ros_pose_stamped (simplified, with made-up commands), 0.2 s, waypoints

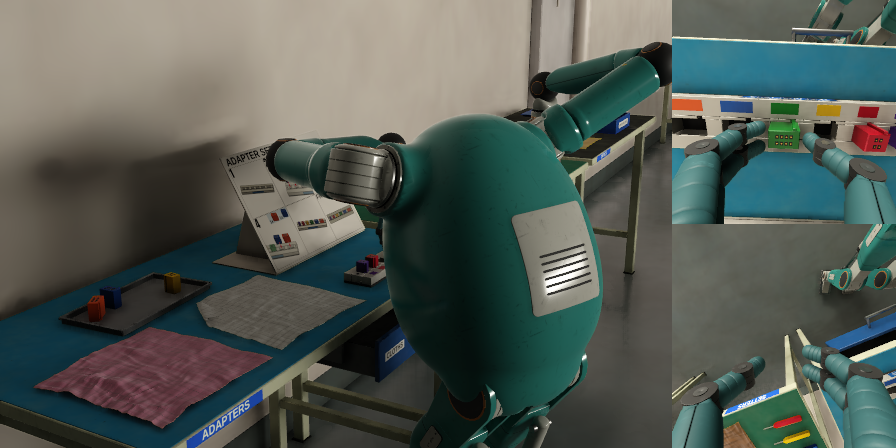R 249 -472 980, -1 0 -100, -2 100 0, 40, tips 0 -29 145, 12 28 146, -12 28 146. L 401 -120 853, 0 -1 -100, -38 92 0, 40, tips 0 29 145, 12 -28 146, -12 -28 147. Base. Camera -1154 1159 1481, 78 -56 -28, -59 -81 -2
right_pose: {position: {x: 0.2487, y: -0.4720, z: 0.9799}, orientation: {x: 0.009, y: -1.000, z: -0.001, w: 0.003}}
right_gripper: {position: 0.0400}
right_thumb: {thumb_x: 0.0000, thumb_y: -0.0293, thumb_z: 0.1454}
right_index: {index_x: 0.0115, index_y: 0.0278, index_z: 0.1465}
right_middle: {middle_x: -0.0115, middle_y: 0.0278, middle_z: 0.1465}
left_pose: {position: {x: 0.4005, y: -0.1196, z: 0.8534}, orientation: {x: 0.194, y: -0.981, z: 0.003, w: 0.003}}
left_gripper: {position: 0.0400}
left_thumb: {thumb_x: 0.0000, thumb_y: 0.0292, thumb_z: 0.1455}
left_index: {index_x: 0.0115, index_y: -0.0279, index_z: 0.1464}
left_middle: {middle_x: -0.0115, middle_y: -0.0279, middle_z: 0.1466}
base: {forward: 0.0000, left: 0.0000, turn_left: 0.000}

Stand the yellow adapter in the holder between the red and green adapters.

right_pose: {position: {x: 0.2486, y: -0.4720, z: 0.9799}, orientation: {x: 0.009, y: -1.000, z: -0.001, w: 0.003}}
right_gripper: {position: 0.0399}
right_thumb: {thumb_x: 0.0000, thumb_y: -0.0294, thumb_z: 0.1453}
right_index: {index_x: 0.0115, index_y: 0.0280, index_z: 0.1465}
right_middle: {middle_x: -0.0115, middle_y: 0.0280, middle_z: 0.1465}
left_pose: {position: {x: 0.4018, y: -0.1156, z: 0.8745}, orientation: {x: 0.217, y: -0.976, z: 0.003, w: 0.003}}
left_gripper: {position: 0.0322}
left_thumb: {thumb_x: 0.0000, thumb_y: 0.0247, thumb_z: 0.1455}
left_index: {index_x: 0.0115, index_y: -0.0238, index_z: 0.1464}
left_middle: {middle_x: -0.0115, middle_y: -0.0234, middle_z: 0.1466}
